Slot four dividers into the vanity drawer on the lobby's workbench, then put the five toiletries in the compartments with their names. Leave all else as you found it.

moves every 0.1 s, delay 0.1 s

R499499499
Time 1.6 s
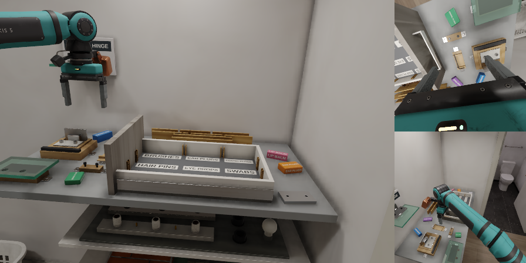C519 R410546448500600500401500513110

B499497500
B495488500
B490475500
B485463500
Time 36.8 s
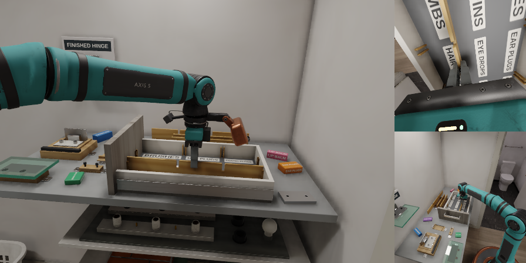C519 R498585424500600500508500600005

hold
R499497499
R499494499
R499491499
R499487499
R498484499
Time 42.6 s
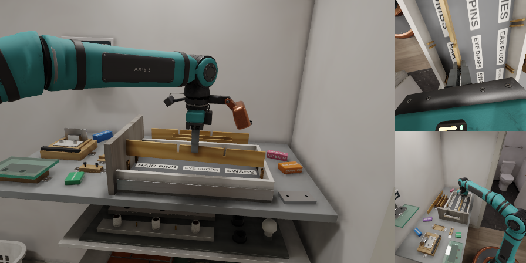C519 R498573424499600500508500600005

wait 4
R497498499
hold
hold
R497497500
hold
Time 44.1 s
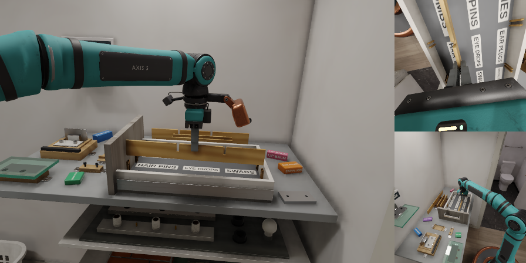C519 R498571424501600500508500600005

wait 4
R496499500
R495500500
R495503500
R495505499
R497498499500500500500
hold
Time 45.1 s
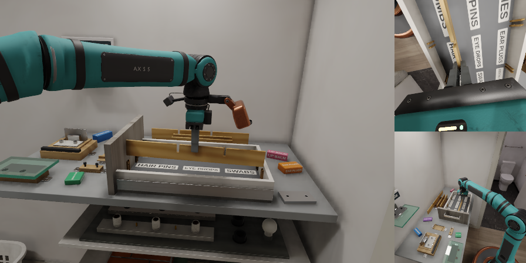C519 R498572424499600500508500600005

hold
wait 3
R496499500500500502500
hold
R497499500
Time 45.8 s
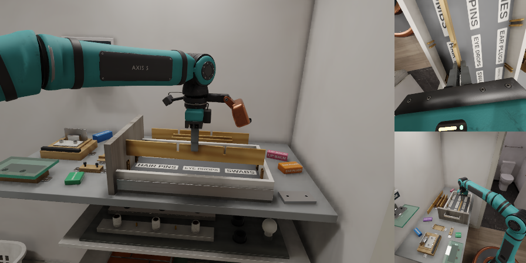C519 R498572424501600500508500600005

R497498500500500501500
R498498500
hold
hold
hold
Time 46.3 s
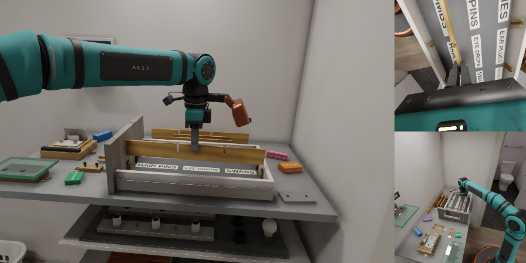C519 R498572424501600499508501600005

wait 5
R499498499501500499500
hold
R500498499
R500498499500500499500
hold
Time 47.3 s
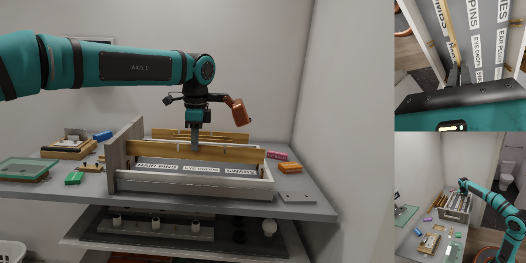C519 R498571424502600500508500600005

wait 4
R499499499
hold
R498501499
R498503499
R498505499
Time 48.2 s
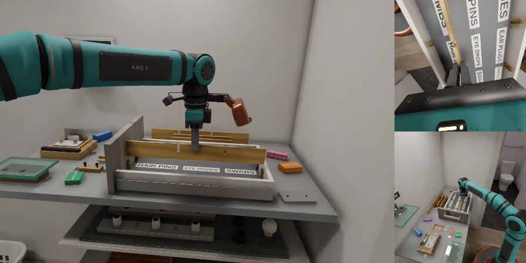C519 R498572424502600500508500600005

R499506499
R499506499
R499506499
R499505499
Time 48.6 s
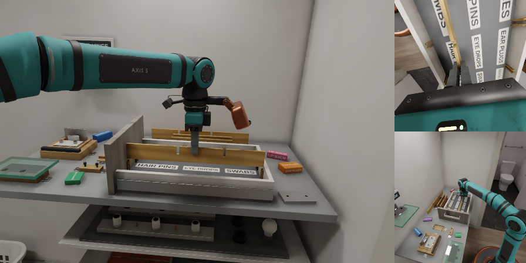C519 R498574424502600500508500600005

R499505499
R499506499
R499506499
R499506499
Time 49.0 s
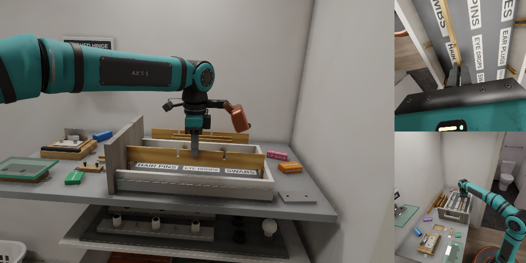C519 R498577424502600500508500600005

R499506499
R499506499
R499506499
R499506499
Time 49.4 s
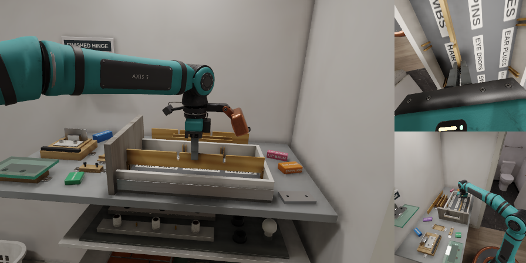C519 R498579424502600500508500600005

R499506499
R499506499
R499506499
R499506499
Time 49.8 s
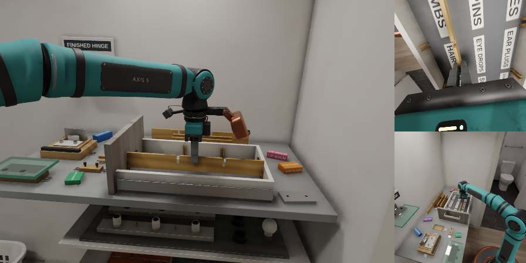C519 R498582424502600500508500600005

R499506499
R499505499
R499505499
R499506499
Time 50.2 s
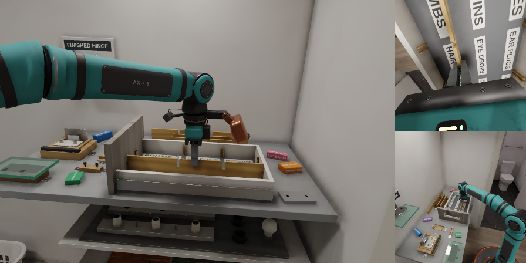C519 R498584424502600500508500600005

R499506499
R499505499
hold
hold
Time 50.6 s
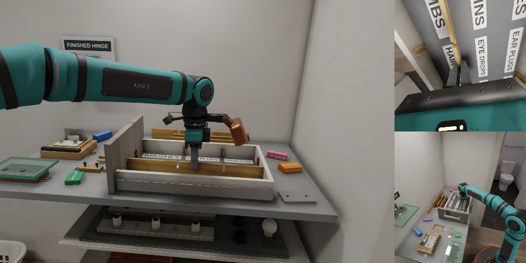C519 R498586424502600500508500600005

hold
R498499500500500500517
hold
hold
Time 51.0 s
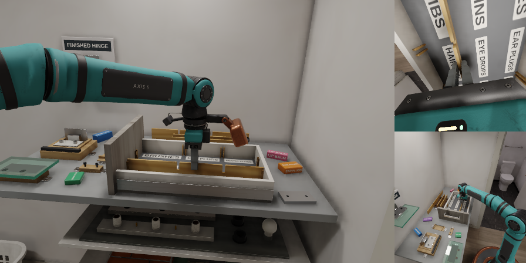C519 R498587424502600500508500600020

R499499499
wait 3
R499494499
R499489499
R499479500
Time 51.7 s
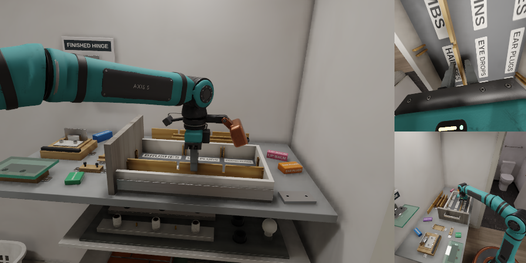C519 R498586424502600500508500600022

R499470501
R499460507
R499453514501500500500
R500452528502500500500
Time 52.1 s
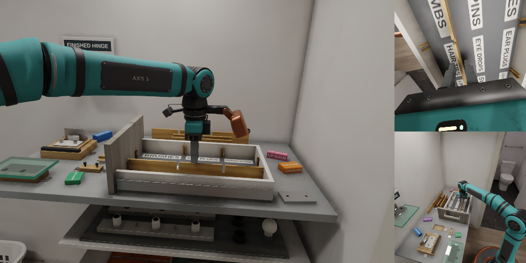C519 R498576425502600500508500600022

R501454541502500500520
R502462555503500500500
R502471565503500501500
R503482571503500501500
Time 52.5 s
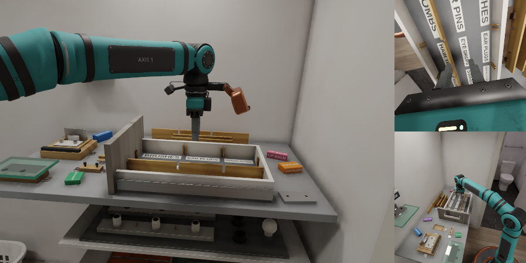C519 R499562439502600502508498600042

R503491575503500501500
R504500576503500501500
R503506576
R504513574502500500500
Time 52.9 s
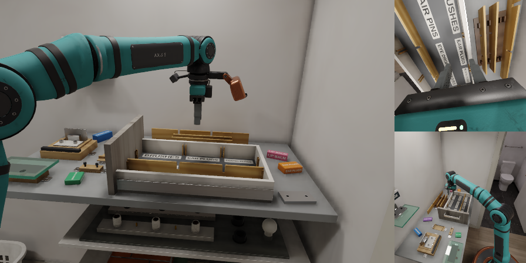C519 R501560463501600505508495600042

R503519573502500500500
R504526570
R503530565
R503532556
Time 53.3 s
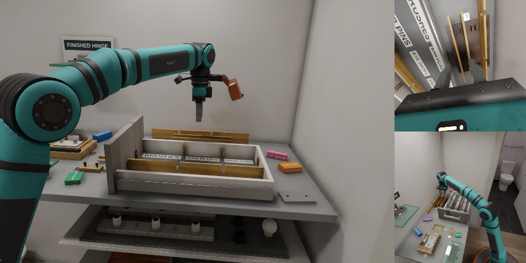C519 R502565485501600506508494599042

R502530545
R501524530
R500517518
R499509508
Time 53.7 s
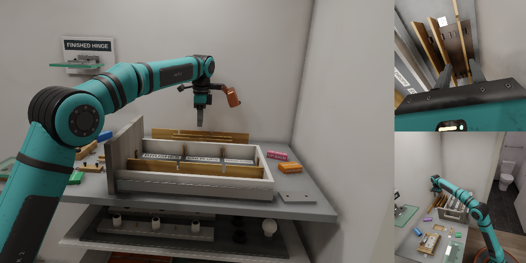C519 R504575501501600506508494599042

hold
hold
hold
hold
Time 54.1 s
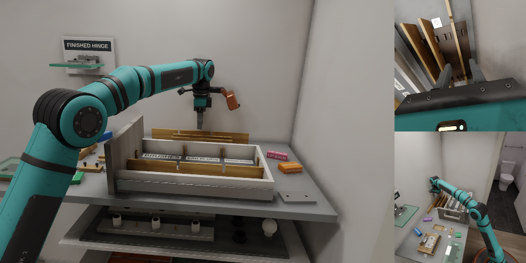C519 R504578503501600507508493599042

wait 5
R499501499500500500482
R499504499
R499509500
R499513500
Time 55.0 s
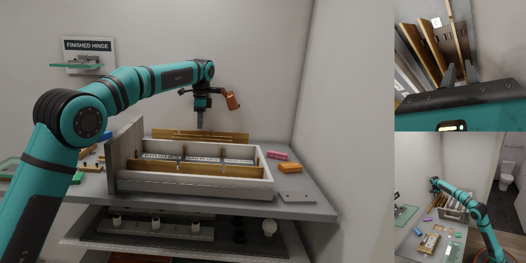C519 R504579503501600507508493599024

R499518501
R499521501
R499521501
R499520500
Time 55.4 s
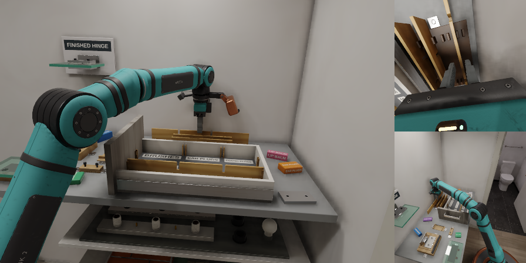C519 R504586504501600507508493599024

R499514500
R499510500
hold
hold
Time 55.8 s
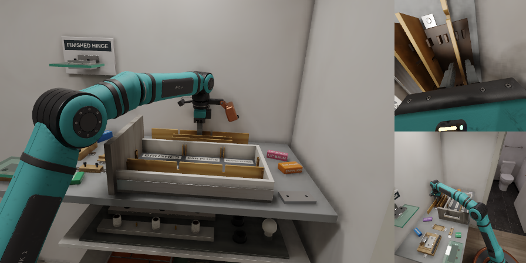C519 R504591504501600507508493599024

hold
R499499499501501500476
hold
hold
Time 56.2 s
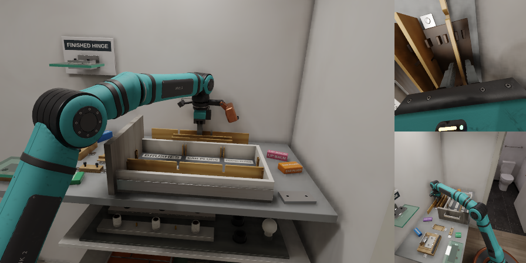C519 R504591504501600507508493599023

R499498499500500500500
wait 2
R499494499
R499489498
R499480497
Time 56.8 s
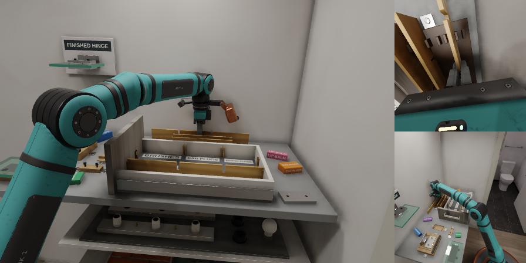C519 R504591504501600507509493599006

R499472495500498500500
R499463488500494500500
R499458480500488500500
R500455469500480500500
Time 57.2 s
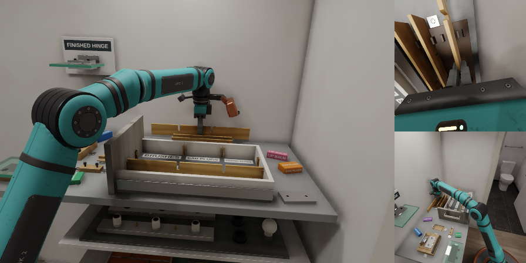C519 R504582502500600507505493600006

R500456461499472500500
R500461455499466499500
R499465453499463499500
R497470453499461499500
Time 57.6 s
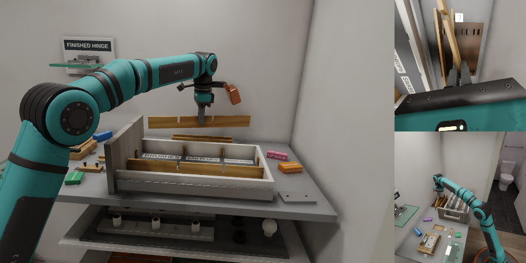C519 R504569490499600506473494596006

R497474455499461500500
R497478456499460500500
R496481457499460500500
R496484459500460499500
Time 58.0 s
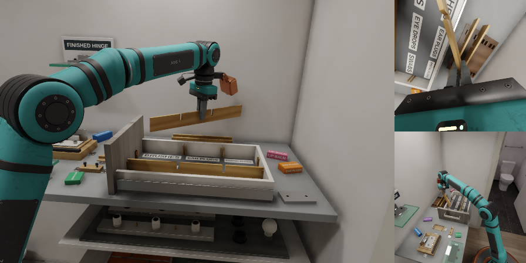C519 R503561475497600504434495575006

R496487460500460499500
R496490462500460499500
R496492464499460499500
R497494466499460499500
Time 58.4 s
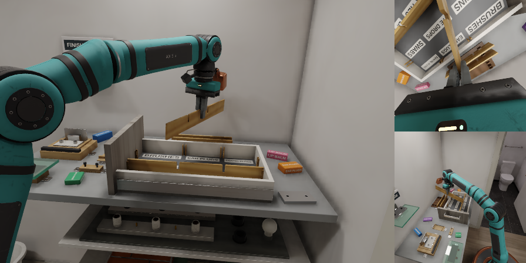C519 R503558464496600503410495543006

R498497468500460499500
R498499470500460500500
R497501472500461500500
R498503475500461499500
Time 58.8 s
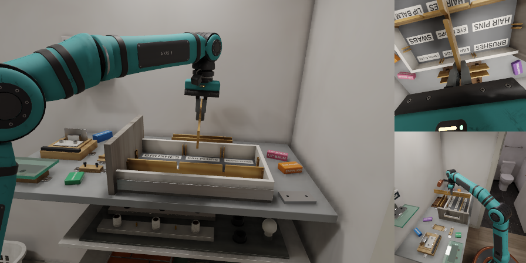C519 R502557454497600501400497499006

R498505477500460499500
R498508480500460499500
R498509483500460499500
R498511487501460499500
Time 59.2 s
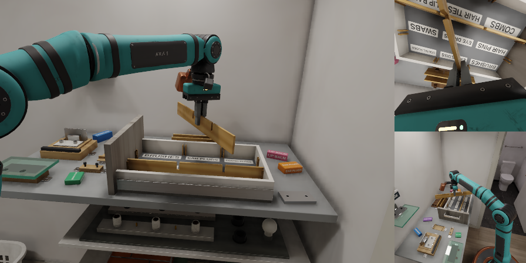C519 R502559445498600499414498450006

R499512490501460500500
R498514494501460500500
R498516497500461500500
R497518501500462499500
